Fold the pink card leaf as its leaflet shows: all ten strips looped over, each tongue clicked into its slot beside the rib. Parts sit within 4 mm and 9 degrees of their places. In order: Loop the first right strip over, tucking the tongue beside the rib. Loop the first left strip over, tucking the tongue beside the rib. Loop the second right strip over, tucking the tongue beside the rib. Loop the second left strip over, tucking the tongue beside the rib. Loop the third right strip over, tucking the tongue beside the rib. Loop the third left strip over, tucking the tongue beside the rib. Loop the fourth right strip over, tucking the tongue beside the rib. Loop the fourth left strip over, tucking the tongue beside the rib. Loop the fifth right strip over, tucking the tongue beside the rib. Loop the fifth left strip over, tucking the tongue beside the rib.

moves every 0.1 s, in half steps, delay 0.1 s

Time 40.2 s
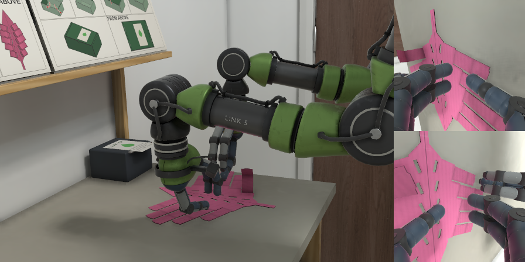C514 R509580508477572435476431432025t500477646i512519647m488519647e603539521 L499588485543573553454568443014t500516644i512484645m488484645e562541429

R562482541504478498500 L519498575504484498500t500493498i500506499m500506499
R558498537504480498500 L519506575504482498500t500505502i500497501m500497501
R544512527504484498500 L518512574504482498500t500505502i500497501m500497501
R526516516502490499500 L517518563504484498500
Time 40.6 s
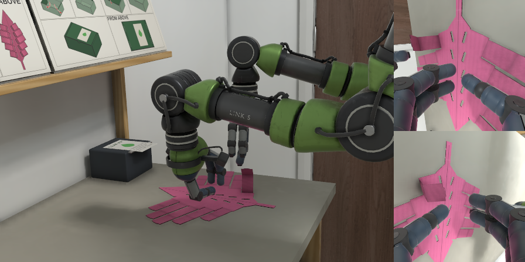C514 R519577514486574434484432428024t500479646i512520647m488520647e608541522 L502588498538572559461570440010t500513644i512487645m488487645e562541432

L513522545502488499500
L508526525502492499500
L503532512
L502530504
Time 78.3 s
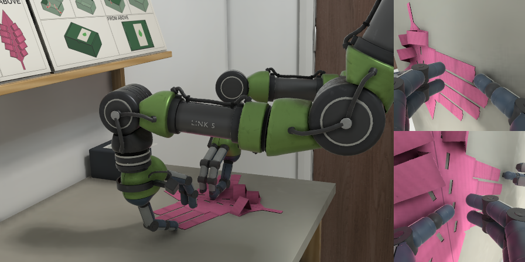C514 R501594504464570438465429439014t500485644i512516647m488516647e601539519 L485591470550574545445567451034t500526646i512475647m488475647e550537428

Rt500479504
Rt500479504
Rt500478504
L504502505
Rt500478505 L508510512
R506514499t500477505 L512512516
R505514497 L511508514
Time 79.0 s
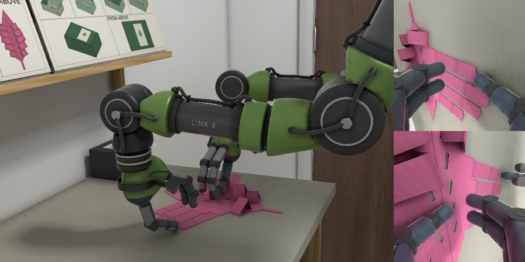C514 R501593503464570438465429439015t500484645i512516647m488516647e601539519 L486591471550574545445567451034t500526646i512475647m488475647e550538429

L509500509
Rt500477504
R507516497t500477504 L504490503t500501500
L504474503
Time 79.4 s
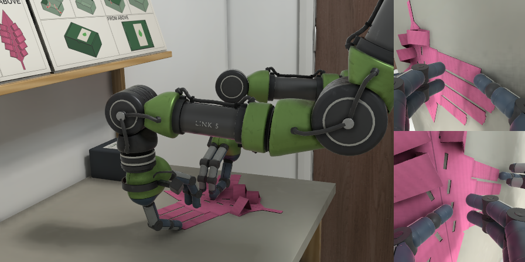C514 R501593503464570439465429439016t500483645i512516647m488516647e601539519 L487592472550574544445567450035t500526646i512475647m488475647e551538429

L504464505
Rt500476504 L506468504
L507480505
L508492507
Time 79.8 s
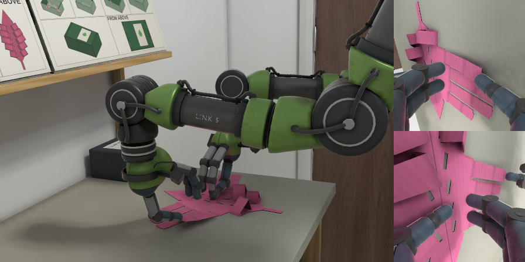C514 R501593503464570439465429439016t500483645i512516647m488516647e601539519 L488587473550574544444567450035t500527646i512475647m488475647e551538429

L511498508
L511498508t500499500
Rt500476504 L504494503
L491494491t500499500
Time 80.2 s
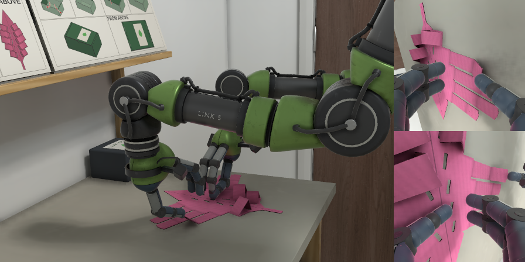C514 R501593503464570439465429439016t500483645i512516647m488516647e601539519 L489586474550574544444567450035t500527645i512475647m488475647e552538429

L481504485t500499500
L481528485
L489540490
L495532494
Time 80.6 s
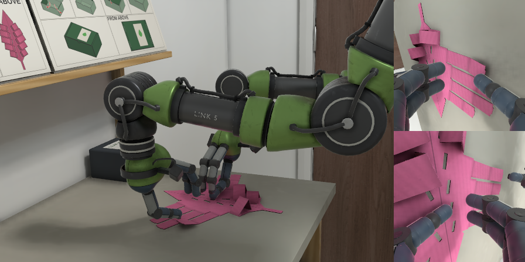C514 R501593503464570439465429439016t500483645i512516647m488516647e601539519 L486588472550574545445567451034t500526645i512475647m488475647e550537429

hold
hold
hold
Rt500475504 L507502505
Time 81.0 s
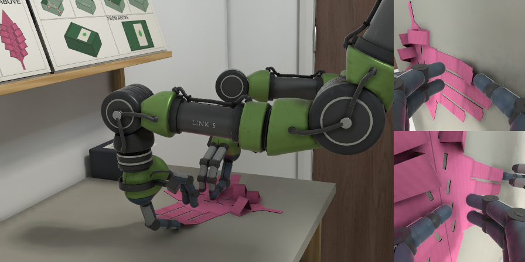C514 R501593503464570439465429439016t500483645i512516647m488516647e601539519 L486591471550574545445567451034t500526645i512475647m488475647e550537429

L511504510
L511498510
L508488507
L508478507
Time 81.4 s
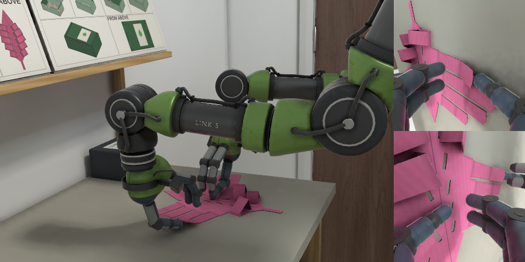C514 R501593503464570439465429439016t500483645i512516647m488516647e601539519 L487591472550574545445567450034t500526646i512475647m488475647e551538429

L508470507
L511462510503498501500
L518458514504496505500
L524452517509492505500
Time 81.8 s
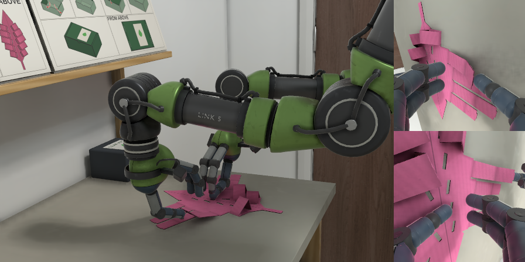C514 R501593503464570439465429439016t500483645i512516647m488516647e601539519 L489585474549574546444567451034t500526646i512475647m488475647e553539429

R505516497 L527448523511490504500
L530448525512492501500
L534450530510494497500
R506516499 L540458536510498493500
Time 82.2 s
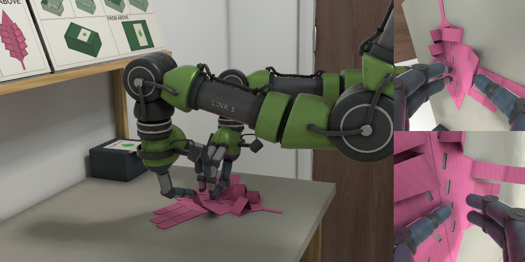C514 R501593503464570439465429439017t500482646i512516647m488516647e601539519 L494576478545572553446569452034t500526646i512475647m488475647e558540428

L543464539508502489500
R506514499 L541472540508504485500
L537482535508504485500
L526504525506504486500
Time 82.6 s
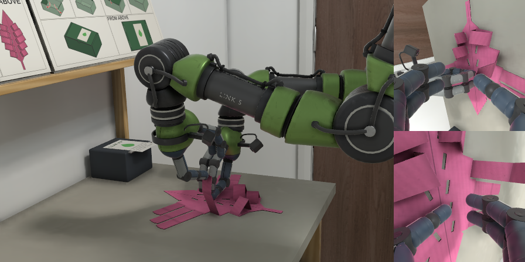C514 R501593503464570439465429439017t500482646i512516647m488516647e601539519 L502570485551566556450575456034t500526645i512475647m488475647e559541429

R504514500 L513522514507504488500
R504512500t500477504 L507536510504504489500
L506542513503504492500
R504512500 L509542518502504495500
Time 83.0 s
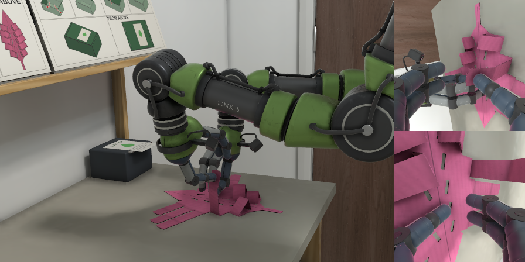C514 R501592503464570438465429439018t500481646i512516647m488516647e600539519 L503574487556561556454579459034t500526645i512475647m488475647e558540429

Rt500479503 L510538522
L511524519494500510500
Rt500480503 L511512514484496521500t500501500
L511504510477496531500
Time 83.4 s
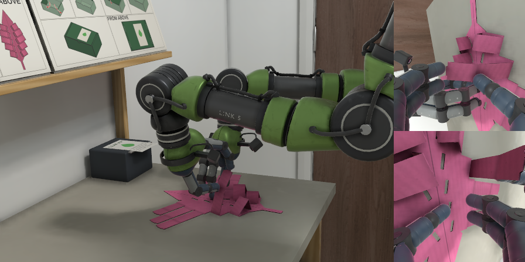C514 R501592503465570438465429439019t500480646i512516647m488516647e600539519 L505580490554565554452576457034t500526645i512475647m488475647e560541430

Rt500481503 L511502510474496535500
L511500508474496535500
L511500508475496532500
Rt500482502 L510502506475496532500
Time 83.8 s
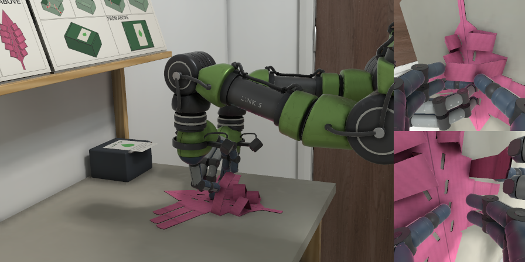C514 R501592503464570438465429439019t500480646i512516647m488516647e600538519 L507581492538582544439558446035t500526645i512475647m488475647e567542430

L510504506476498534500
Rt500483502 L510506506474498535500
L508506507475498536500
Rt500483503 L508508507477498535500
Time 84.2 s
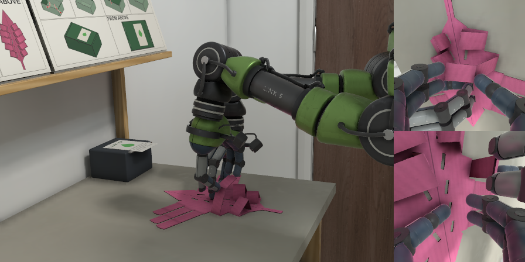C514 R501593503464570438465429439018t500481645i512516647m488516647e600539519 L507582492521592533431538438035t500526645i512474647m488475647e570543429

R505510502 L509512505479498535500
L505520502486492527500
Rt500484503 L503530496495486518500
L499536489508482507500
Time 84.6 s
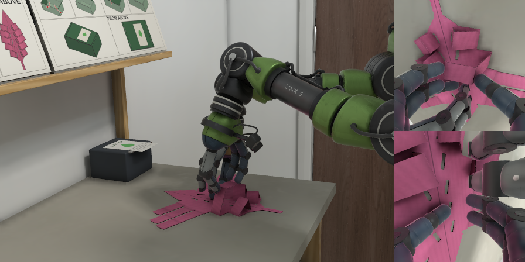C514 R501593503464570438465429439018t500481645i512516647m488516647e600539519 L508585493503597523428517433035t500527645i512474647m488475647e575544428

L496536487514480502500
L497532488510482502500
Rt500485504 L499524494502488504500
L501514497497494504500
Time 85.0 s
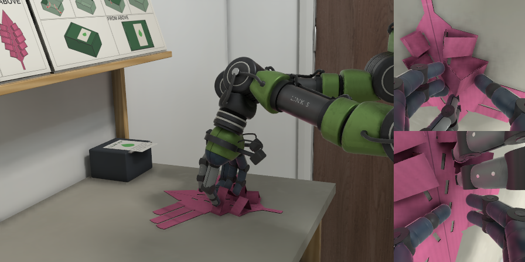C514 R501593503464570438465429439018t500481645i512516647m488516647e600539519 L507591491497596528436519426035t500527645i512474647m488475647e578544425

hold
Rt500485503
Rt500485503
hold
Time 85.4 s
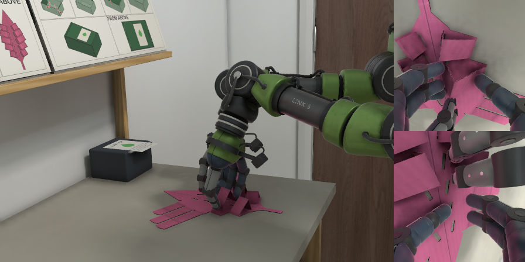C514 R501593503464570438465429439017t500481646i512516647m488516647e600539519 L507592490496596527436518425035t500527645i512474647m488475647e578544425

Rt500486503
hold
hold
L502502499
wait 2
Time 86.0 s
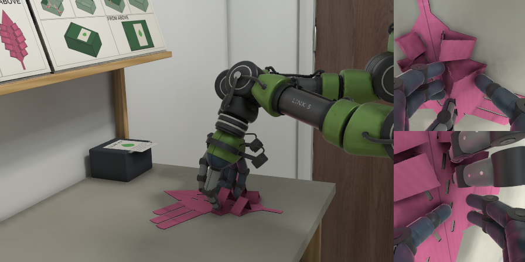C514 R501593503465570438465429439017t500482646i512516647m488516647e600539519 L507592490496596527436518425035t500527645i512474647m488475647e578544425

Rt500487503
Rt500487502
hold
L503504501494500505500
L507510505485500514500
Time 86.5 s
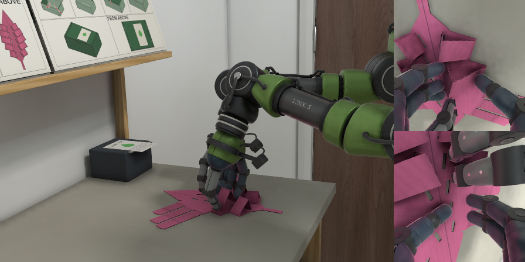C514 R501593503465570438465429439017t500482646i512516647m488516647e600539519 L507592490496596527436518425035t500527645i512474647m488475647e578544425

L507510505481500516500
hold
L503504501494500505500
L499504498
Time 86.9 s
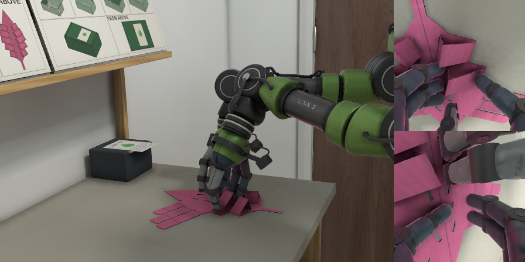C514 R501593503465570438465429439017t500482645i512516647m488516647e600539519 L508594491489598518435507424035t500527645i512474647m488475647e578544426

hold
Rt500487503 L498504496
hold
L499500498502500499500
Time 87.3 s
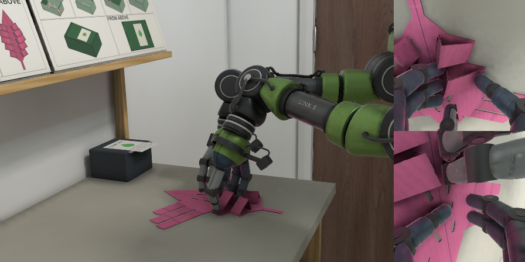C514 R501593503464570438465429439017t500482645i512516647m488516647e600539519 L508594491488598518435505424035t500526645i512474647m488474647e578544426

L502500499503500496500m500502500
L503500501505500496500
L503500501505498496500
Lt500499501
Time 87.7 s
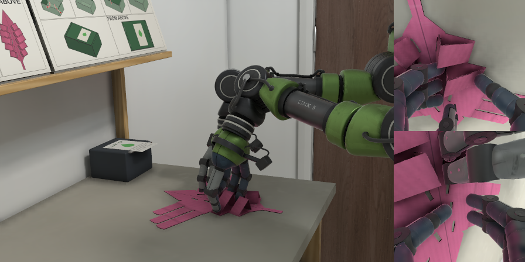C514 R501593503465570438465429439017t500482645i512516647m488516647e600539519 L508594491489598519435507424036t500527645i512474647m488474647e578544426

L503502501504500498500
L503502501m500502499
Lt500498500
Lm500502499
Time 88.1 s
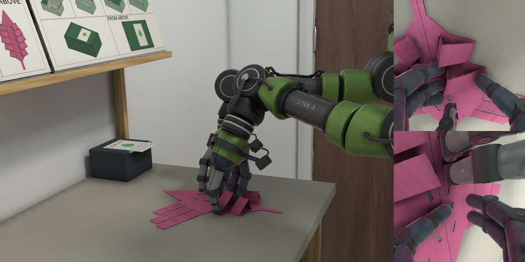C514 R501593503464570438465429439017t500482645i512516647m488516647e600539519 L508594491490597521436509424036t500527646i512474647m488474647e578544425

L501500502501500497500t500500499i500498500m500500499
R504504500 L501492502503500492500
R500492500 L501482502506500488500i500499500
R496474500 L500474500508498485500m500499501
R501462515502498499500t500489503 L497470499508496485500
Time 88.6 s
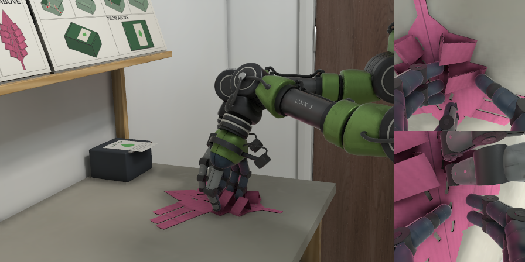C514 R501592503465570438465429439021t500478647i512516647m488516647e600538519 L508592491494597522436514424037t500527645i512473647m488474646e577544426

R517462540502492499500t500495502 L497470499508494485500t500501500
R537472571502486499500t500504498i500503500m500504500 L495474503512494483500t500498500i500502500m500502500
R550484598504480498500t500508497 L491478509514492478500t500491498i500507498m500507498
R552492613504476498500t500505497i500506500m500506500 L478486524516490474500t500495500i500505500m500505500
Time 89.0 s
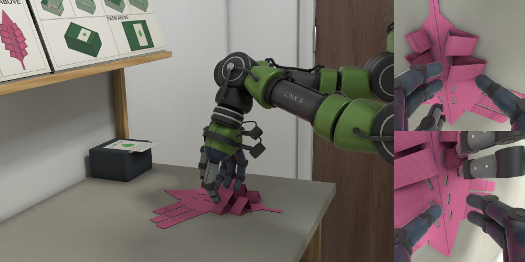C514 R503587509467571438467430437028t500471648i512517647m488517647e601539521 L507588491502596527440523423037t500527645i512473647m488474647e575544427

R551498620504474498500 L461496543519490471500t500496500i500504500m500504500
R545506616504476498500t500497499i500506500m500506500 L451508564520490468500t500498501i500503501m500503501
R541510607504478498500m500504500 L451512582523492469500t500496500i500504500m500504500
R531512587504480500500t500495500i500505500m500505500 L459518582525492470500t500497500i500505500m500504500
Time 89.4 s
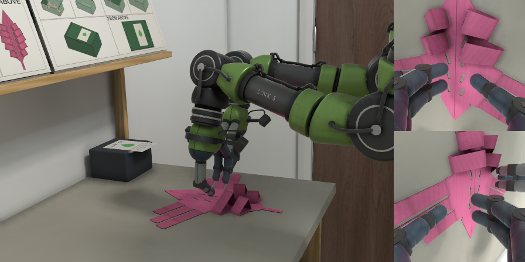C514 R512586529477572435476431432030t500476645i512523647m488523647e602539527 L502587498516591538450541424025t500521645i512479646m488479646e566541434

R526512563504482500500 L475526568526492472500t500492497i500506498m500506498
R519514540504486500500 L486532536528492471500t500499500i500502500m500502500
R511516519 L490538503529494473500t500492497i500507498m500507498
R506512508 L492532484524494477500t500503502i500498501m500498501
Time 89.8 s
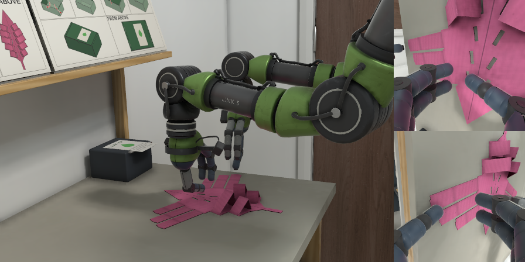C514 R517589543485574434484433428039t500471645i512527647m488528647e602538531 L497592511532578553464562430014t500515644i512484646m488484646e553536440

R503506501 L497520484t500494498i500505498m500505498
L500508491506498495500t500505502i500497501m500497501
Lt500509503
Lt500511505
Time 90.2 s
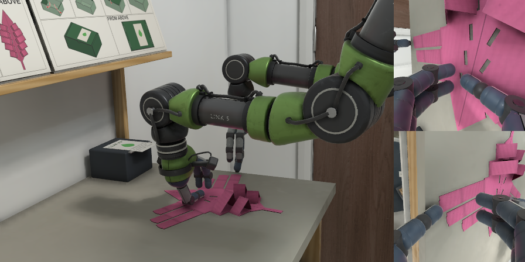C514 R518590543486574435484433427039t500471645i512528647m488528647e602538531 L496595509537570561471571436007t500510642i512486645m488486645e552536439

Lt500513505
Lt500514505
Lt500515504
R499498498 Lt500516504
Lt500517504
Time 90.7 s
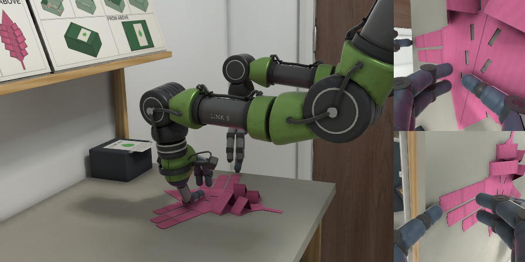C514 R518590543486574435484433427039t500471645i512528647m488528647e601538531 L496594509537570561471571436011t500512644i512484646m488484646e552536439

Lt500518504
Lt500519505
Lt500520505
Lt500521505
R499500498 Lt500522505
R498506492 L503510496t500522505
R498512486 Lt500523505
R497510484 L505512497t500524505
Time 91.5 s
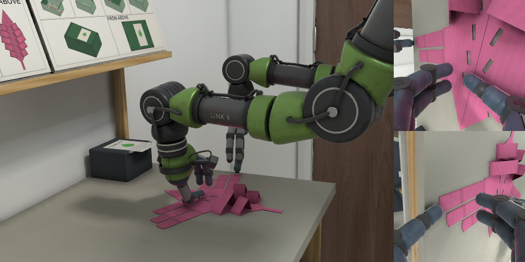C514 R517591543486574435484433427039t500471645i512528647m488528647e601538531 L496594510537570561471571436012t500513644i512484646m488484646e552536439

R498504486 Lt500525505
R499500489 L506512499t500525504
R499494494 Lt500526504
R499480494
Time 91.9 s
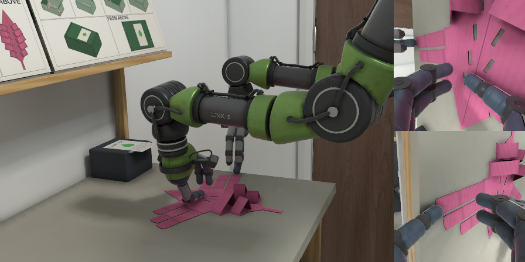C514 R517591541485575435484433427040t500471645i512528647m488528647e601538530 L496593510537570561471571436015t500515644i512484646m488484646e552536439

R499464494 L507514497t500526504
R499462494 Lt500526505
R500470491t500502500 Lt500526505
R498486487 Lt500526505
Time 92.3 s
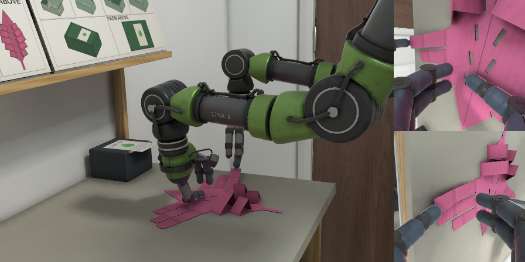C514 R517586540485575435484433427041t500470646i512528647m488528647e601538530 L496593510537570561471571436016t500516645i512484646m488484646e552536439

R498496486t500502500
R498498486t500502500 Lt500526504
R498494492
R501494506 Lt500527504
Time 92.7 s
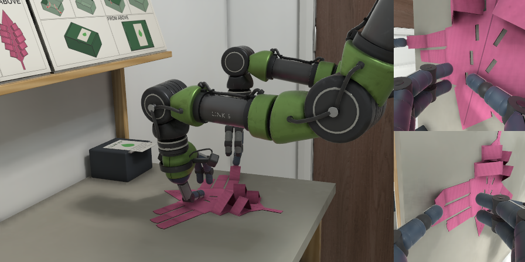C514 R517585538486574435484433427039t500472646i512528647m488528647e601538529 L496593510537570561471571436016t500517645i512484646m488484646e552536439

R504500522
R504522527
R503544521t500499500
R503540510
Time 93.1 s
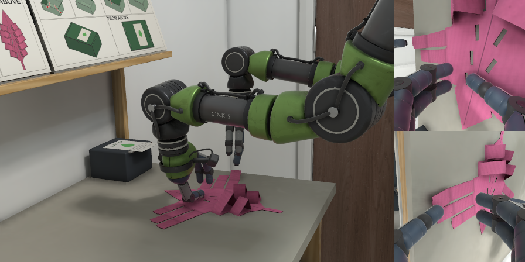C514 R517588542486574434484433428038t500472646i512528647m488528647e601538531 L496593510537570561471571436016t500517645i512484646m488484646e552536439

R502522504
hold
Lt500528505
hold
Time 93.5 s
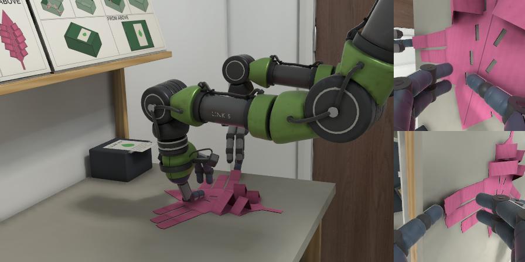C514 R518591542486574435484433427039t500471646i512528647m488528647e601538531 L496593510537570561471571436016t500517645i512484646m488484646e552536439

R499500498
R497504490
R495504485
R497498484
R497488488 Lt500528504
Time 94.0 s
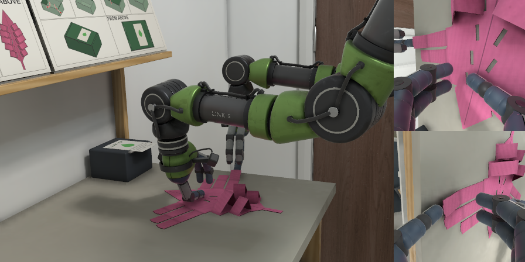C514 R517591541486574435484433427039t500471646i512528647m488528647e601538530 L496593510537570561471571436016t500517646i512484646m488484646e552536439

R497476490
R497466488
R498456483501502502500
R498452477500506504500
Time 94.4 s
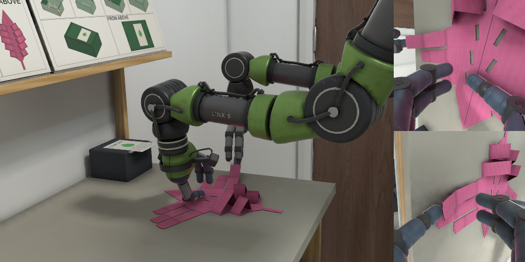C514 R517587539485574435484433427039t500471646i512528647m488528647e602538530 L496593510537570561471571436016t500517646i512484646m488484646e552536439

R496448469500508509500
R493444463497510512500 Lt500528503
R492442455496508511500 L505518496
R491444449493506508500
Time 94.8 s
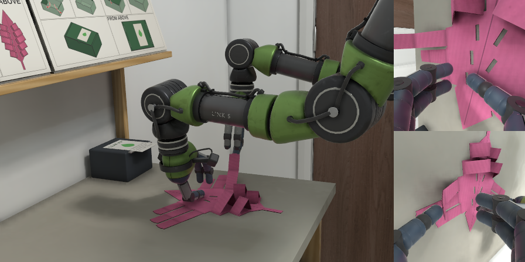C514 R516577534478573436484432428039t500471646i512528647m488528647e605539527 L496593510537570561471571436016t500517646i512484646m488484646e552536439

R488450439488502503500 L505516496
R487460435487498500500
R485470436484496499500 L505514496
R486482443484494499500
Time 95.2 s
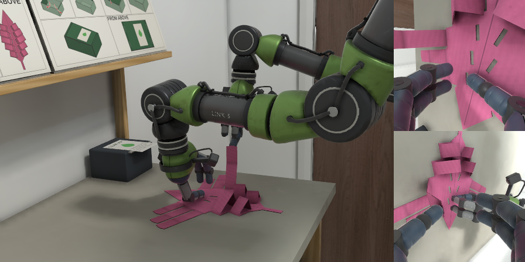C514 R514570525475569432485428432039t500471646i512528647m488528647e604540526 L496593510537570561471571436017t500518645i512484646m488484646e552536439

R491504462484494499500 L503514496
R495524480487496500500 L502512495
R495540489488496499500
R491548486491496500500 L502512495
